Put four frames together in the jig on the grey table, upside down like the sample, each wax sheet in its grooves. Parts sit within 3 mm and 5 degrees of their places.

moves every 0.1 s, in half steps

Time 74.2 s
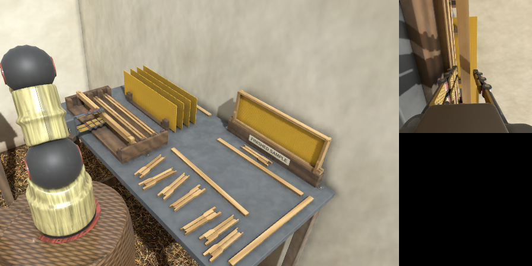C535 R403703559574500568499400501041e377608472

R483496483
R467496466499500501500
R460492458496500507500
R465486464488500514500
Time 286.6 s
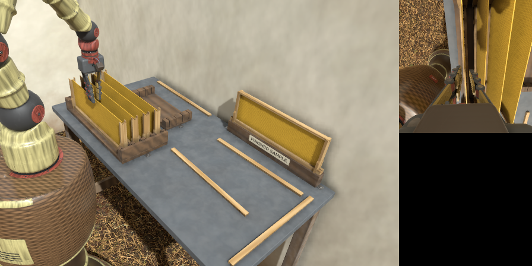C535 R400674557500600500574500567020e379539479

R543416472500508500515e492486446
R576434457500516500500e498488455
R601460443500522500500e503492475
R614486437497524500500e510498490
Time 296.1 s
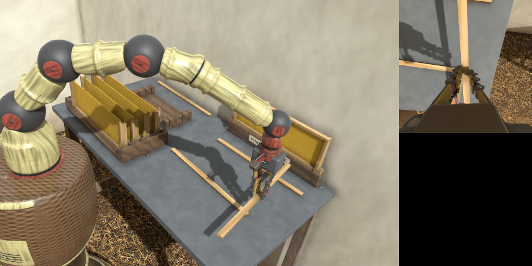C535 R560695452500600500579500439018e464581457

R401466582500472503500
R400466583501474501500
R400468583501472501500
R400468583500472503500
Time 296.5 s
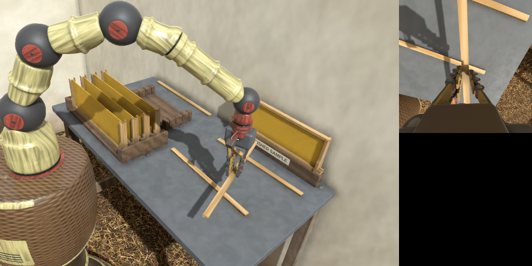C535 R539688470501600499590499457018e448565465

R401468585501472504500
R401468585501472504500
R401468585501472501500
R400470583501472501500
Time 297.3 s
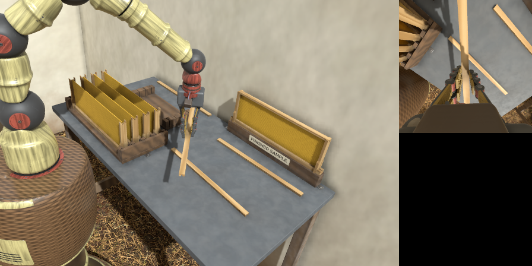C535 R497676507500600499600500497018e417546476

R401468585501472501500
R401468585500472503500
R401468585500472503500
R401468585503472503500
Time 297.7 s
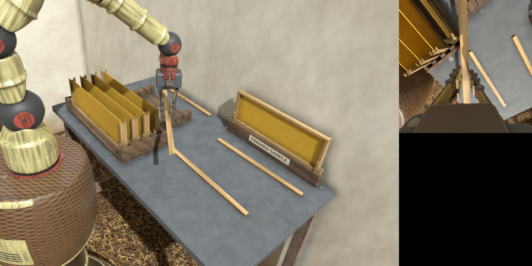C535 R477670525500600498599500517018e403541479

R401468585503472503500
R401468585501472501500
R401468585501472501500
R401468585500472503500
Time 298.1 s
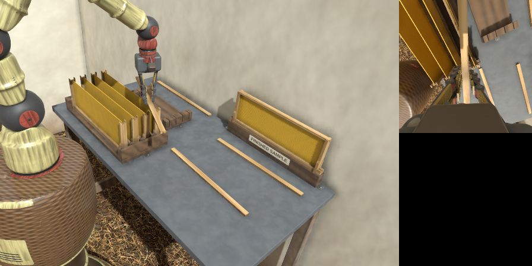C535 R456663543501600499593500537018e393538480

R401468585501472504500
R400470586503472503500
R400480586501472501500
R400490586501472501500
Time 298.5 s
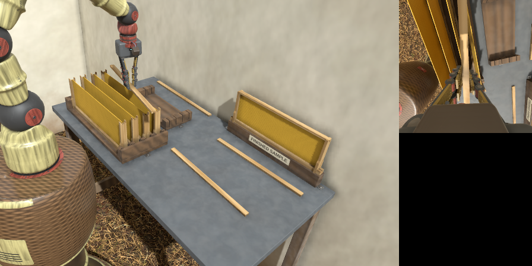C535 R435658562501600498583500555018e388538483

R411516578501474501500
R428542564503480503500
R457554536501488504500
R486548514e511510540
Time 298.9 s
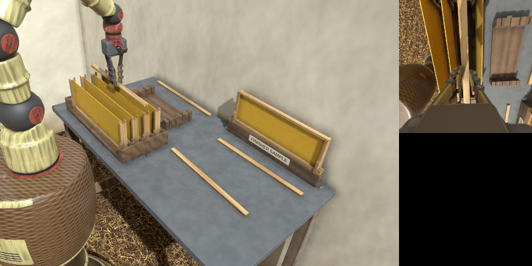C535 R419666575500600498575501567018e387540492

R499530501e510504524
R501510499503500500500
hold
hold
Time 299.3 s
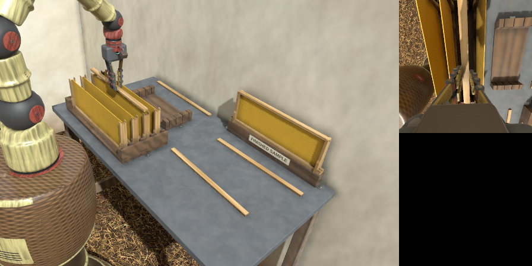C535 R419670575500600499574501567018e388541495

hold
hold
R501496499
R504498499
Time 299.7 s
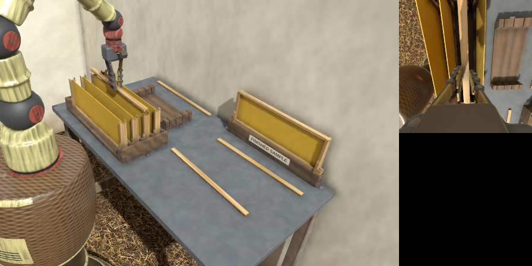C535 R419670575500600499574501567018e388541495

R506498497
hold
hold
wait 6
R499498499
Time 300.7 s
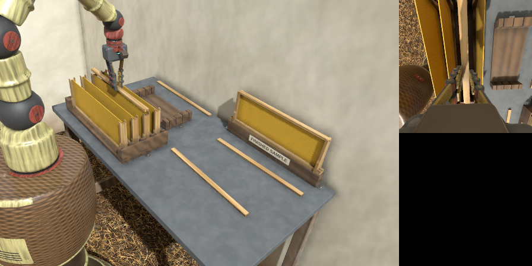C535 R420670575500600499574501567018e388541495

R499502499
R500506497
R501508499
R501508499
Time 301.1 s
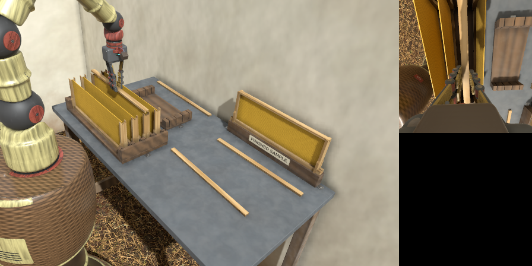C535 R420672575500600499574501567018e388541496

R500506497
R500506497
R500506497
R500508497
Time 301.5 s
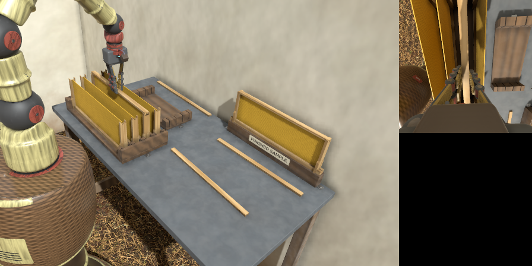C535 R420674576500600499574501567018e389542497

R500506497
R500504497
hold
hold
R499500499500500500514
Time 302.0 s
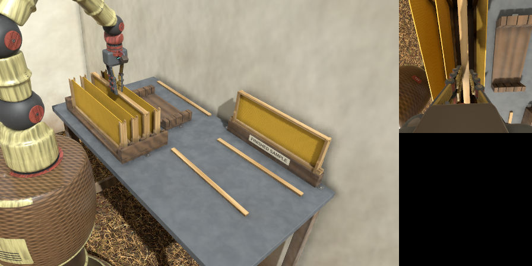C535 R420675575500600499574501567018e389542497

hold
hold
hold
hold
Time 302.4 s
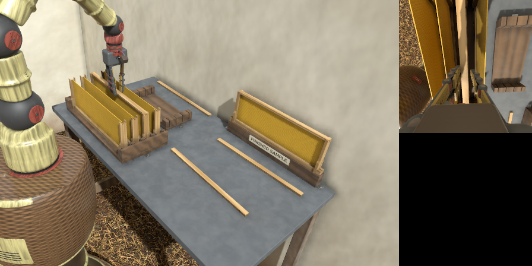C535 R420675576500600499574501567031e389543498

hold
hold
hold
hold
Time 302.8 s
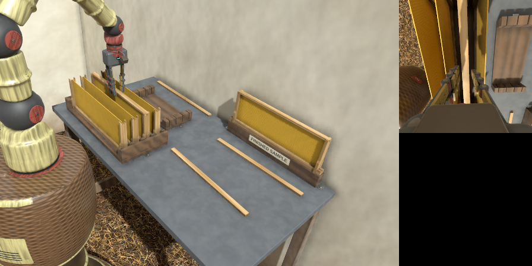C535 R420676576500600499574501567032e389543498

hold
hold
R501496496
hold
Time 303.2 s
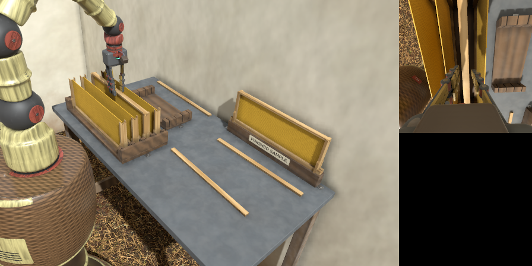C535 R420676575500600499574501567032e389543498

hold
hold
R500470497
R507442496500504500500
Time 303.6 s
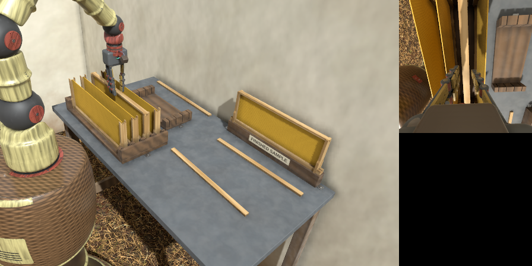C535 R420674575500600499574501567032e389542496

R536428488500522500500
R568436475500542500503
R595458469500558500500
R607484466500566500500
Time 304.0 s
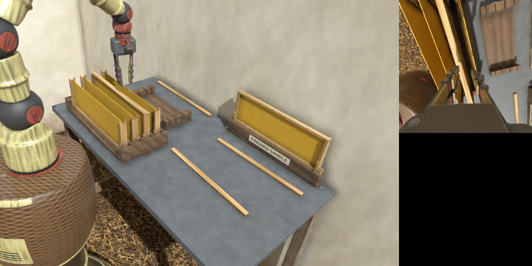C535 R432661571500600500590500544032e390539491

R608504465500570500500
R608514465500570500500
R608516465499570499500
R608518462499570499500
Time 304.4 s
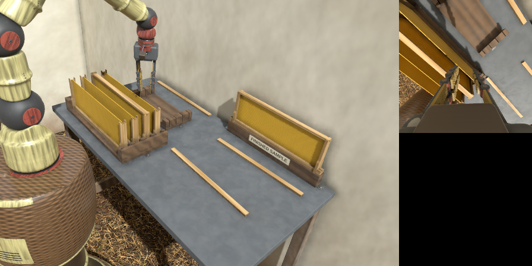C535 R456663564498600500600502494035e400541493

R608518465500568497500
R608518465500568497500
R607520463499570499500
R607520463499570499500
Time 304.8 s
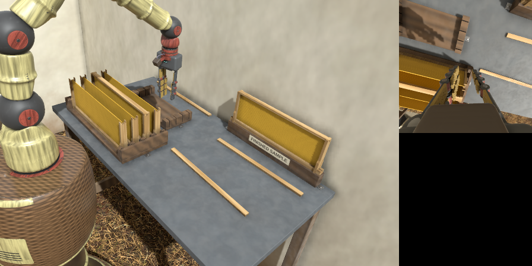C535 R479668557498600500584502445035e413546495

R605520465499570496500
R605518465499570496500
R605518465500568497500
R608518465500568497500
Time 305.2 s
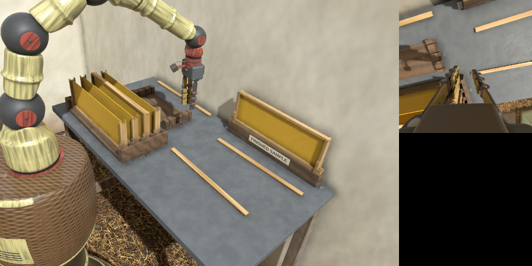C535 R502672550498600500545501411035e427553496

R608520465499570499500
R605518465499570499500
R605520465500570497500
R605518465500568497500
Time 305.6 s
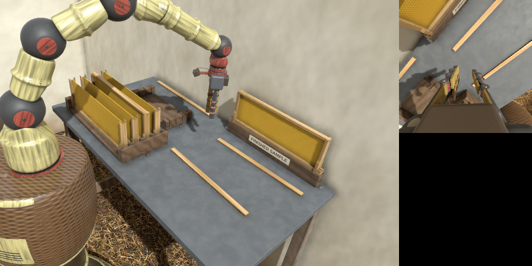C535 R526677542498600500495500400035e442563497

R605518465500568497500
R604518466499568496500
R598518469500566497500
R590516472500560497500
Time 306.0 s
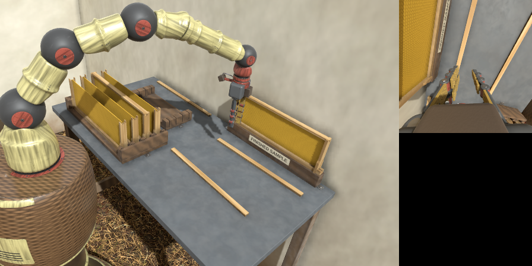C535 R549681535498600500447499415035e458577496

R568512478500546497500
R545506484500530497500
R520500492500514497500
hold
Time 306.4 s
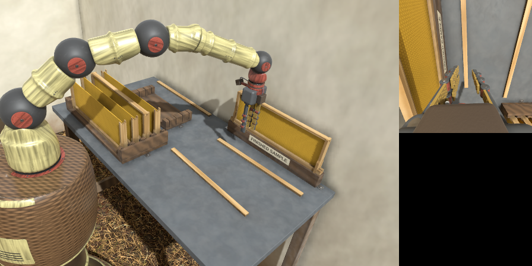C535 R560684532499600500428499431035e465586495

hold
R496496499500500500500
hold
R499498499
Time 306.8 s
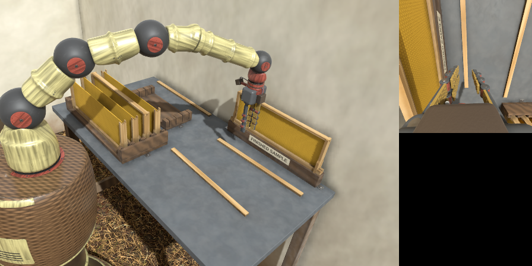C535 R560684532499600500428499431035e465586495

hold
hold
hold
hold
R509514486
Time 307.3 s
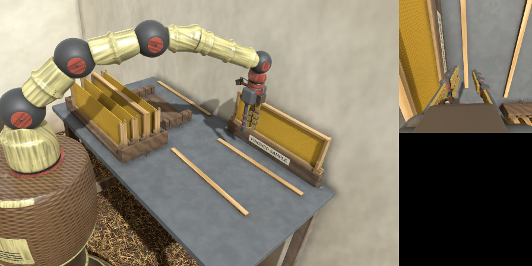C535 R560684532499600500428499431035e465586495

R524534471
R539558454
R547572446
R545580445
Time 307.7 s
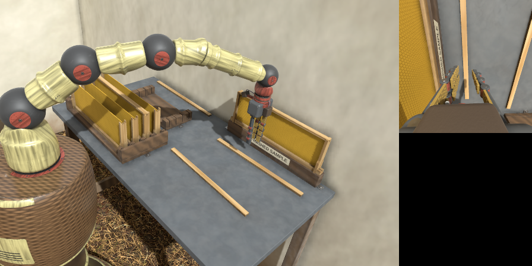C535 R568696523498600500428499431035e472597492

R539578451
R523574469500500497500
R510564485
R500548494
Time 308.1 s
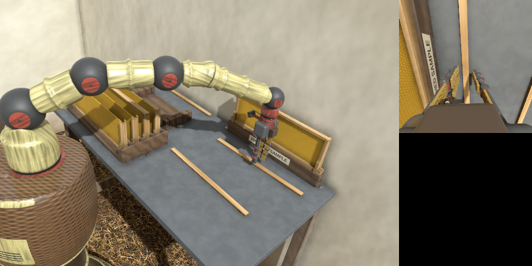C535 R574712516499600500428499431035e478611489

R496532499
R497514500
hold
hold
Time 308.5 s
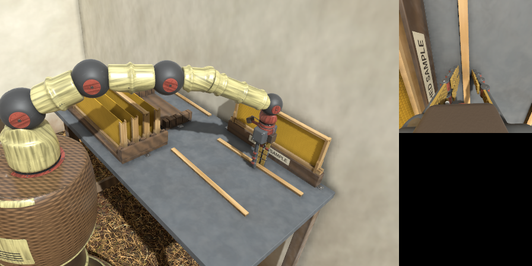C535 R575717516499600500428499431035e478614489

R496496499
hold
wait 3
R494494497
R492494497
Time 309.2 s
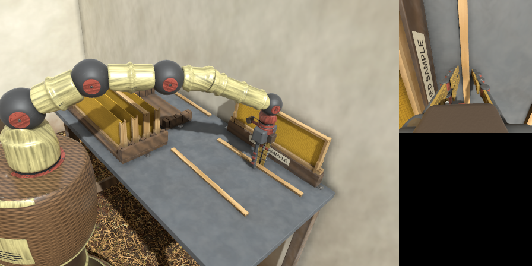C535 R574718516499600500428499431035e478614489

hold
hold
hold
R497496500500500500473
hold
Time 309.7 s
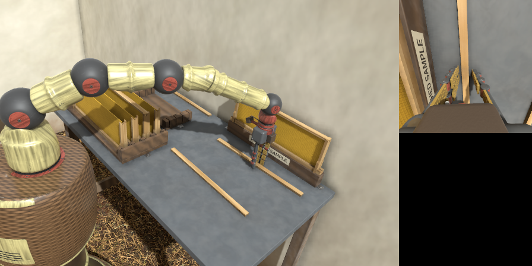C535 R574718516499600500428499431035e478613489

hold
hold
hold
hold
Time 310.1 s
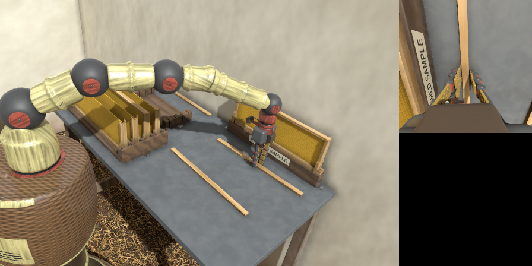C535 R574718517499600500428499431019e478613489

hold
hold
hold
hold
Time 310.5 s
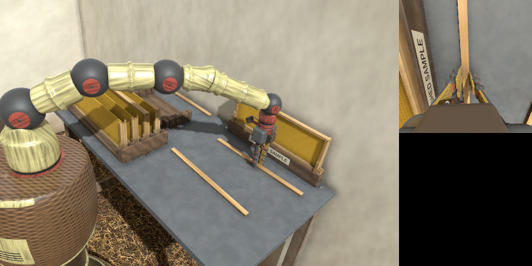C535 R574718517499600500428499431018e478613489

hold
hold
R494470497
R493442498
R480410503
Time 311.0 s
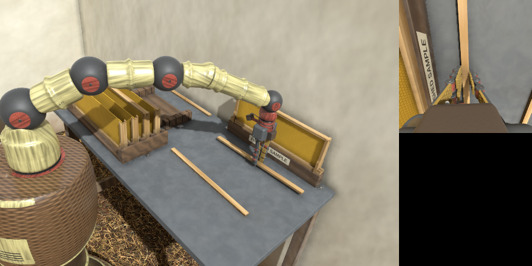C535 R574712517500600500428500431018e477609489

R460398508
R439394518
R418404524
R402420528
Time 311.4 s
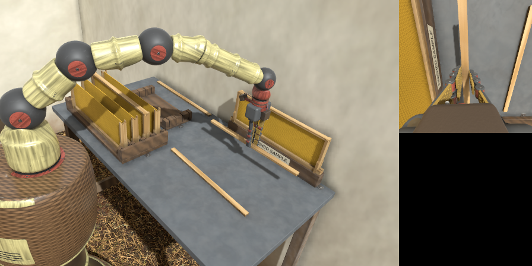C535 R562692520500600500428500431018e466586490

R392434530
R388446531
R384454532500502503500
R379460534
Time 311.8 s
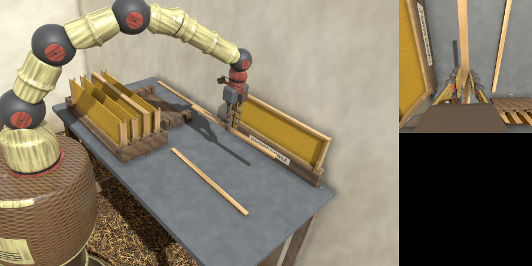C535 R539680527500600500427500431018e449566491

R378466535
R378470535
R378474535
R376478536
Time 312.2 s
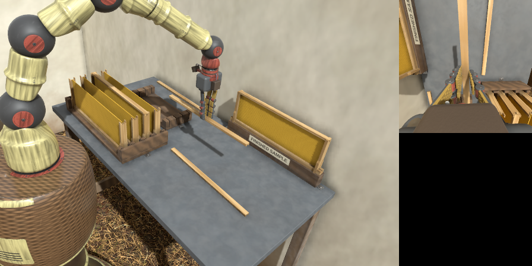C535 R513674535500600500427500432018e431553491

R376480536
R376482536
R375482535e431476498
R375482535e432478493
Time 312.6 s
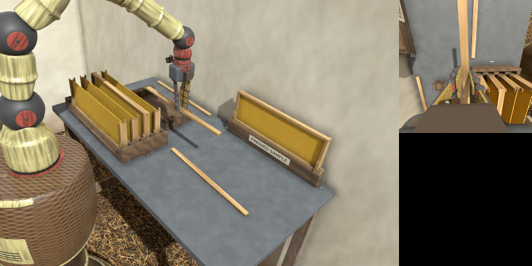C535 R487670543500600500427500432018e414545490

R375482535500502503500e436480495
R378480535e441480494
R378484535e445482492
R376482536e446484491
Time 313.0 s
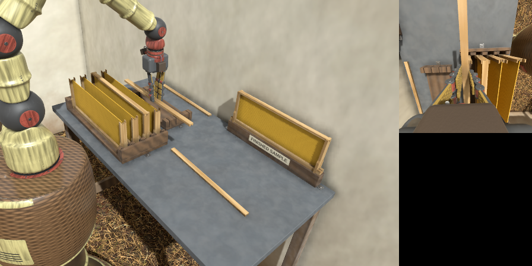C535 R461667551500600499426500432018e400540487

R376482536e449486491
R376482536e453488489
R376482536e458490491
R376484536e462494492
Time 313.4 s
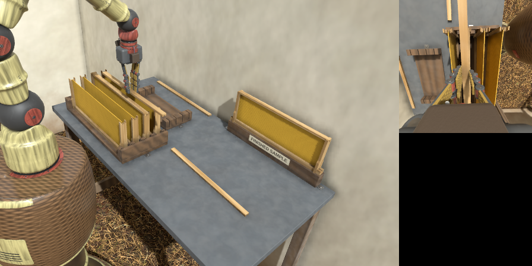C535 R435663559501600499426500432018e388537483

R378490535
R389504532
R408520528
R443534516
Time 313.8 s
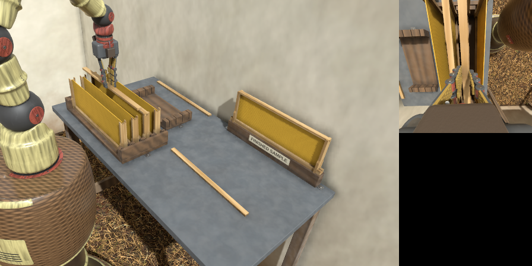C535 R412664566501600499426500432018e382537483

R480538505
R499524499
R503508497501502501500
hold
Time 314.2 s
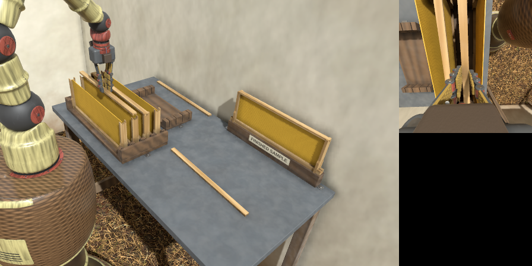C535 R409670567499600499426499433018e383538486

hold
hold
hold
R503498500
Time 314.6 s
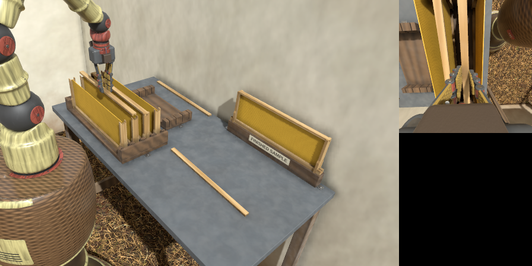C535 R409670566499600499426499433018e383538486

R504498499
R504498499
hold
hold
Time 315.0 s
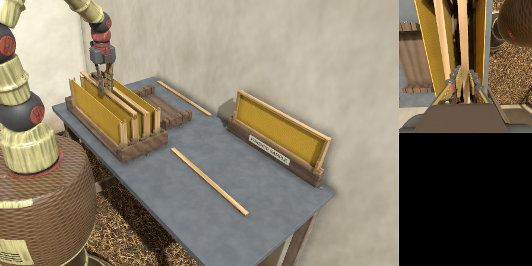C535 R409670567499600499426499433018e383538487

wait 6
R500500497
R501504496
R503506497
R503506497
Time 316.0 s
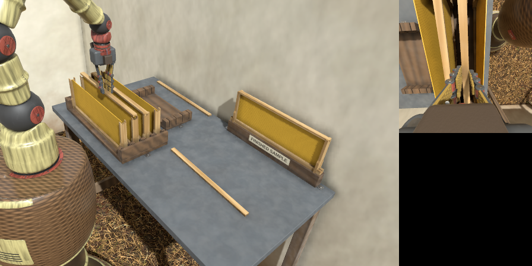C535 R410672567499600499426499433018e383538487

R501506499
R500508497
R500506497
R500506497
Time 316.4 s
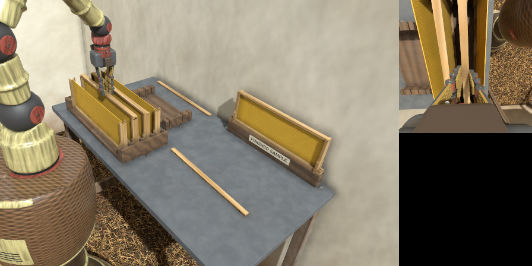C535 R410674567499600499426499433018e384539488

R500506497
R501506499
R501504499
hold
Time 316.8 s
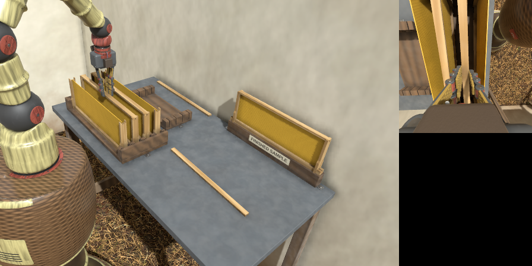C535 R410675567499600499426499433018e384539489

hold
R501498499
hold
hold
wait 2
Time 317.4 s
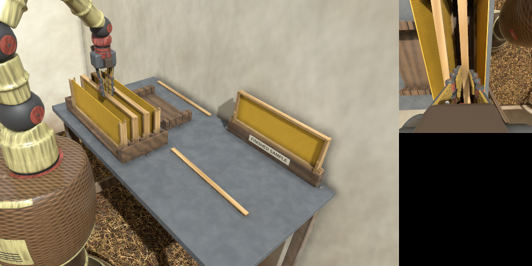C535 R410675567499600499426499433018e384539489

R500496497
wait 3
R501498499500500500514
hold
hold
